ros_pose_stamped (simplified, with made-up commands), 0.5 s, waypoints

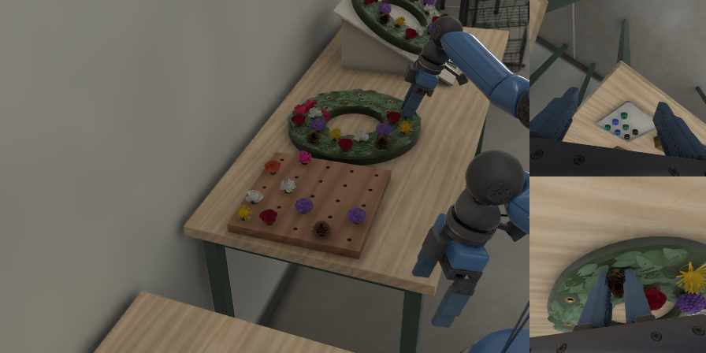R 292 -589 788, 34 -6 -94, 18 98 0, 20. L 454 136 887, 30 0 -95, 0 100 0, 94. Base. Camera 716 800 1618, -2 -81 -58, -99 8 -7
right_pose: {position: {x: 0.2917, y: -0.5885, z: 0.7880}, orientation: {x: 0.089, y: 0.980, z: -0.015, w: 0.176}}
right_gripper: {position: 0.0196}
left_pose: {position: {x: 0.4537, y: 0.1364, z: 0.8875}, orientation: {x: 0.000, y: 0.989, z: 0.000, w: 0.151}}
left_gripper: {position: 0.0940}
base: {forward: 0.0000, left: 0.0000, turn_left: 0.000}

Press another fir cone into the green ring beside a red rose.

right_pose: {position: {x: 0.2919, y: -0.5885, z: 0.7837}, orientation: {x: 0.088, y: 0.981, z: -0.019, w: 0.173}}
right_gripper: {position: 0.0336}
left_pose: {position: {x: 0.4536, y: 0.1366, z: 0.8869}, orientation: {x: 0.000, y: 0.989, z: 0.000, w: 0.151}}
base: {forward: 0.0001, left: -0.0001, turn_left: 0.000}
